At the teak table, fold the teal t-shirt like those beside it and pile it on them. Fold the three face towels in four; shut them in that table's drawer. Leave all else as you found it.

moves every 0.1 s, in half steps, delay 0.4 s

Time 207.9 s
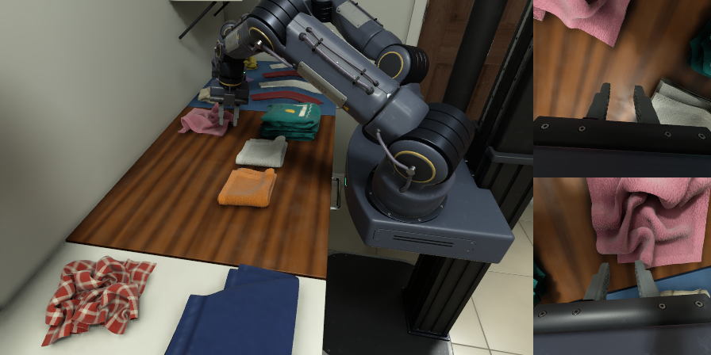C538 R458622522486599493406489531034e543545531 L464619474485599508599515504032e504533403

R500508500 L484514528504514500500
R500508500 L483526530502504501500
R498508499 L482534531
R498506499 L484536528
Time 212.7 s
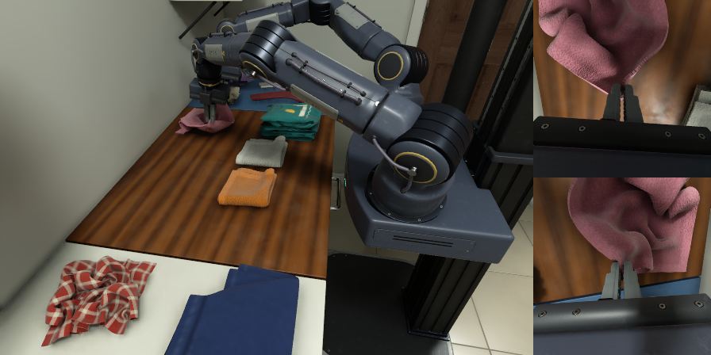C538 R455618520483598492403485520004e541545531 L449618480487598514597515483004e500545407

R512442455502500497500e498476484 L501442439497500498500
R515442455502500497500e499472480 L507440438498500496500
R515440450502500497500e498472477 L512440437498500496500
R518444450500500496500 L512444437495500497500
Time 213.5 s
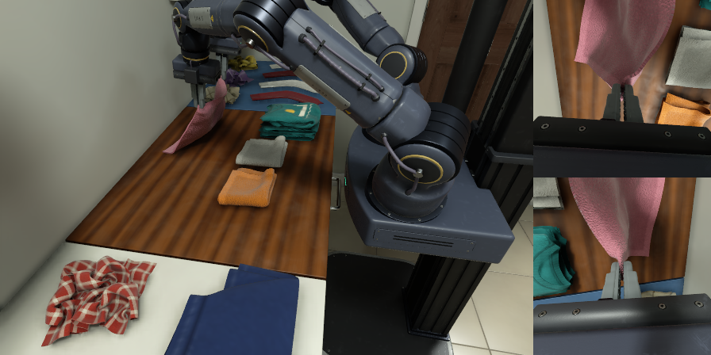C538 R459592503487599495403489519004e543530523 L449594453490599509598512482004e501525385

R521458456500500496500 L519456445
R521460456502500497500 L519458445495500497500
R523462457503500495500 L521460449495500497500
R521466464502500494500 L522466455498500496500
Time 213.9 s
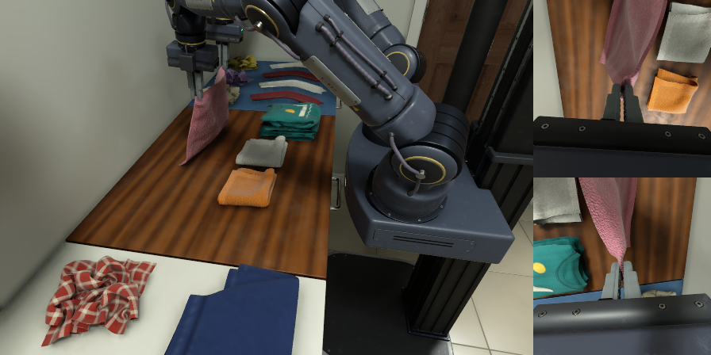C538 R463581492491600497402491519004e543524518 L452582440492599507598509482004e506518375

R522470466 L521468456498500496500
R518476471499500497500 L518474461497500498500
R512486482 L512484477
R504494493501500498500 L505494492498500499500
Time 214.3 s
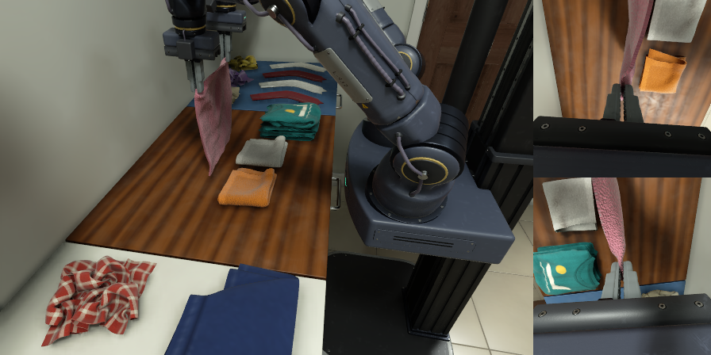C538 R467572483494600498402494519004e543520513 L456573429495600504598506481004e511512367

hold
R502500501
hold
hold
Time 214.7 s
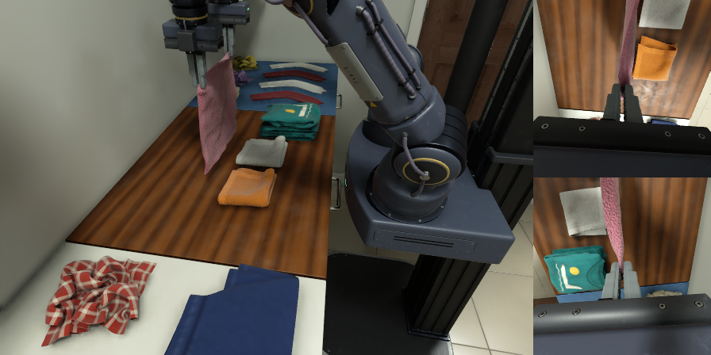C538 R470567477496600498402497519004e543517510 L460568421496600503598504481004e515509362

hold
L501500498
hold
hold
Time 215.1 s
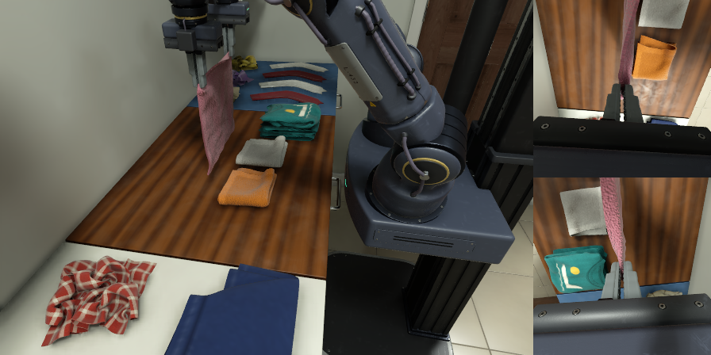C538 R470568477497600499402497519004e543517510 L460568421497600502598503481004e515509362

hold
hold
hold
hold
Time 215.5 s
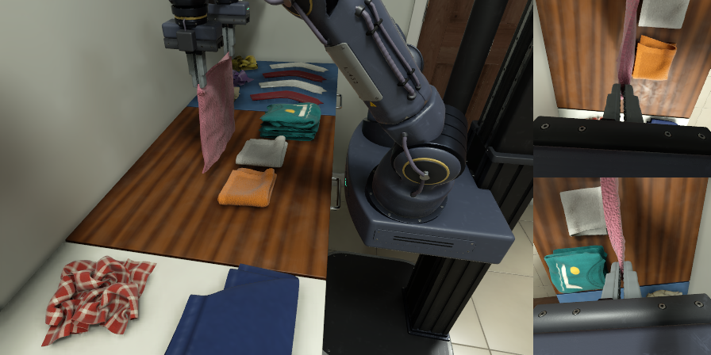C538 R470568477497600499402497519004e543517510 L460568421497600502598503481004e515509362

hold
hold
hold
hold
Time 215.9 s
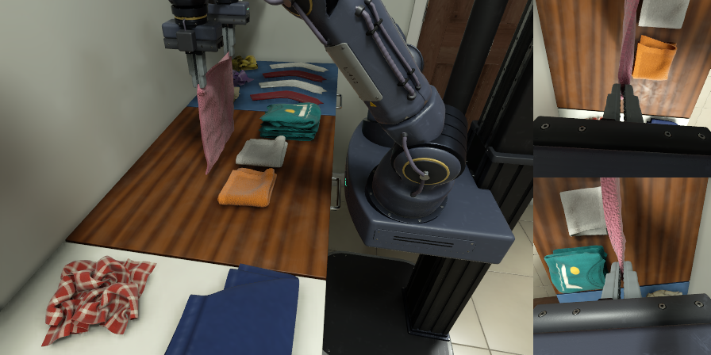C538 R470568477497600499402497519004e543517510 L460568421497600502598503481004e515509362

hold
hold
hold
hold
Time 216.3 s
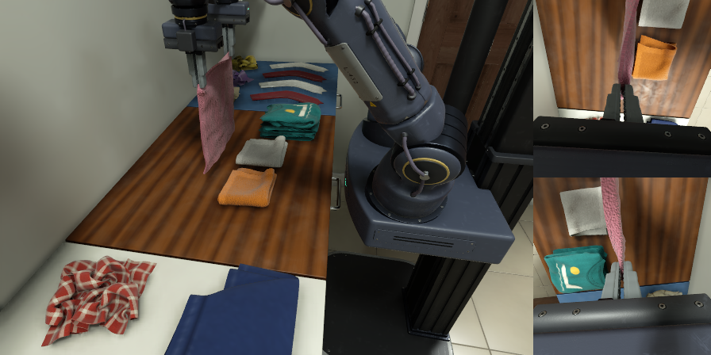C538 R470568477497600499402497519004e543517510 L460568421497600502598503481004e515509362

hold
hold
hold
hold
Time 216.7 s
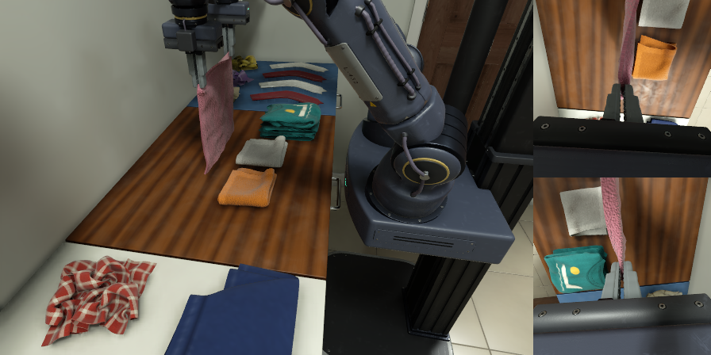C538 R470568477497600499402497519004e543517510 L460568421497600502598503481004e515509362

hold
hold
hold
hold
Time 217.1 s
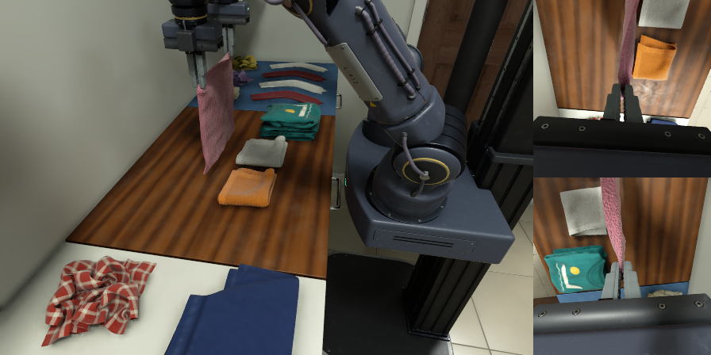C538 R470568477497600499402497519004e543517510 L460568421497600502598503481004e515509362

hold
hold
hold
R510522499501500498500e496510509 L509522497498500499500
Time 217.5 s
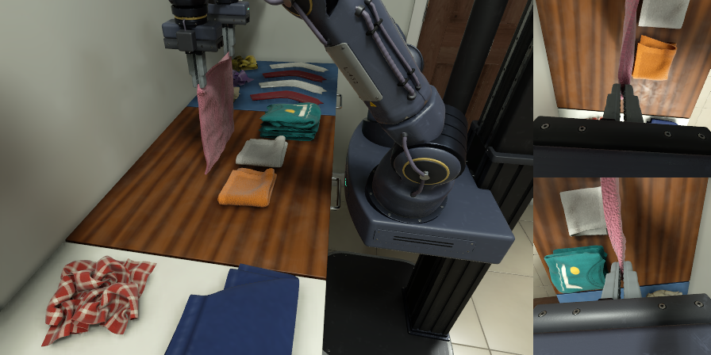C538 R470568477497600499402497519004e543517510 L460568421497600502598503481004e515509362

R516544498503500495500 L516544494498500496500
R509550501502500494500 L508550495496500495500
R494544501500500496500 L491544499
R467542507 L465540506498500499500
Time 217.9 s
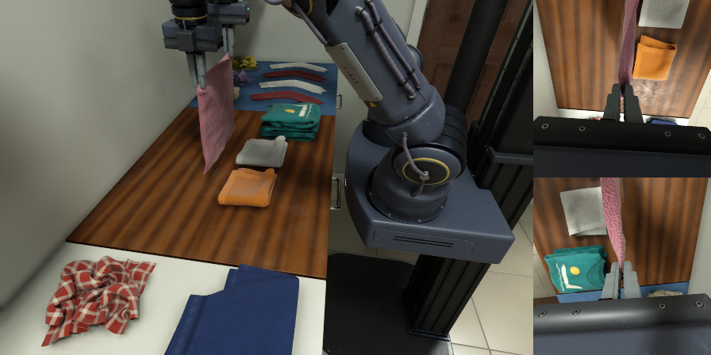C538 R470568477497600499402497519004e543517510 L460568421497600502598503481004e515509362

R442534513 L441536510
R429534514 L430536512
R430536512 L430536512
R435540513502500504500 L436540511500500504500
